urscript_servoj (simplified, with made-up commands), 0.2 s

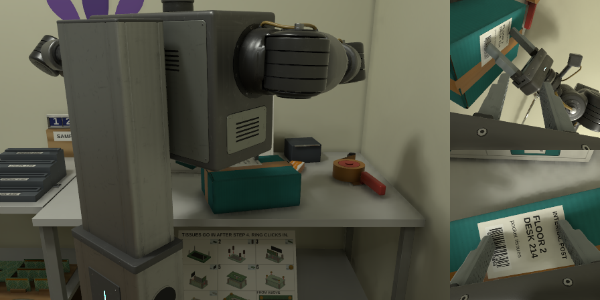R joints 86 -8 -101 102 -66 -27 -37, 426 134 121, 26 34 -91, 79 -61 0, 82. L joints 71 89 -115 141 5 5 -29, 352 243 222, 46 -83 -32, 27 -21 94, 40. Torso joints 751. Base. Camera -523 -612 517, 72 62 -30, 65 -76 -1
right: servoj([1.5031, -0.1408, -1.7630, 1.7792, -1.1466, -0.4648, -0.6419])
right: rq_move(65)
left: servoj([1.2385, 1.5616, -2.0021, 2.4633, 0.0898, 0.0800, -0.5073])
left: rq_move(162)
set_torso([0.751])
set_base([0.000, 0.000, 0.0000])

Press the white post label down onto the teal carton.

right: servoj([1.5934, -0.1313, -1.6944, 1.8584, -1.2201, -0.3957, -0.5448])
left: servoj([1.2375, 1.5629, -2.0030, 2.4668, 0.0909, 0.0777, -0.5106])
set_base([0.000, 0.000, 0.0003])
